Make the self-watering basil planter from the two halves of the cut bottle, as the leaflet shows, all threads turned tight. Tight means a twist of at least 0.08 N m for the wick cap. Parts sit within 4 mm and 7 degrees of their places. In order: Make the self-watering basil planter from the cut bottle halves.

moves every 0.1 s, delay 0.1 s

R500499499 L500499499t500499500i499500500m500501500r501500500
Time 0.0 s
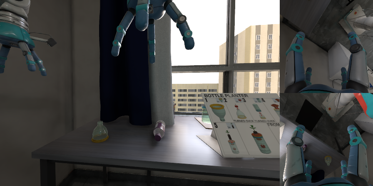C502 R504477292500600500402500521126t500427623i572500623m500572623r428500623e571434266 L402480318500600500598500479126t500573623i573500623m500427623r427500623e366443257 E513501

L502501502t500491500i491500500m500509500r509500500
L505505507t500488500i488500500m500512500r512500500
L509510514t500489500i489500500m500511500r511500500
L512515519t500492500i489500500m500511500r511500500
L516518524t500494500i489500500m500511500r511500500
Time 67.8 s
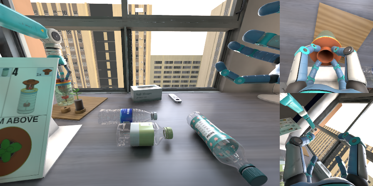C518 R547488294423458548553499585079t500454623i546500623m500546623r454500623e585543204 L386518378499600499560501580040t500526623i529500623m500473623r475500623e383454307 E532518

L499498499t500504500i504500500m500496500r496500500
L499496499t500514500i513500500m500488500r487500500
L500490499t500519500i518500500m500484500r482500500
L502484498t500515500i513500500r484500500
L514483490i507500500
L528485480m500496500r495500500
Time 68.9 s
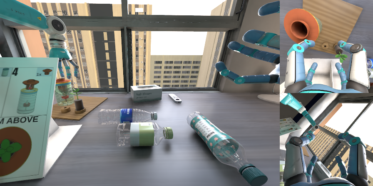C518 R547488295423458548553499585079t500454623i546500623m500546623r454500623e585543204 L406512364499600499560501580078t500546623i546500623m500455623r455500623e378450298 E532518

L533512475
L522514484
L512513491
L505508496
L500502499500500499500
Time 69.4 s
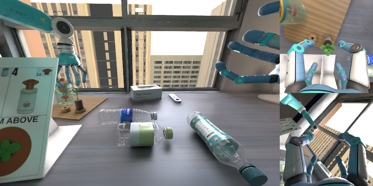C518 R547488295423458548553499585079t500454623i546500623m500546623r454500623e585543204 L421519354499600499560501580078t500546623i546500623m500455623r455500623e378450299 E532518

L499499500
hold
L500499499t500496500i496500500m500504500r504500500
L500505499t500495500i495500500m500505500r505500500
L501513499t500495500r505500500
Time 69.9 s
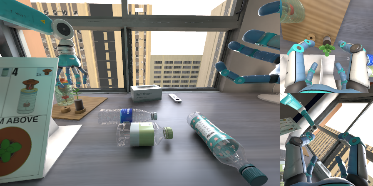C518 R547488294423458548553499585079t500454623i546500623m500546623r454500623e585543204 L421520354500600499560501580075t500544623i545500623m500456623r456500623e378450299 E532518

L501522499t500495500i495500500m500505500r505500500
L501528499t500495500i495500500m500505500r505500500
L501531499t500495500i495500500m500505500r505500500e506504509
L500529499t500495500i495500500m500505500r505500500
L500522500500500499500t500495500i495500500m500505500r505500500
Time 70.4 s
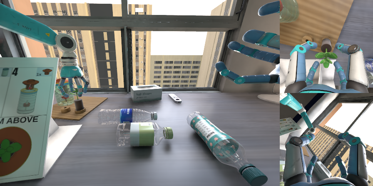C518 R547488294423458548553499585079t500454623i546500623m500546623r454500623e585543204 L422533354499600499560501580062t500537623i538500623m500462623r462500623e380452302 E532518

L499516499t500495500i494500500m500505500r505500500
L500507499t500495500i494500500m500506500r505500500
Lt500495500i494500500m500506500r505500500
Lt500495500i494500500m500506500r505500500
Lt500495500i494500500m500506500r505500500
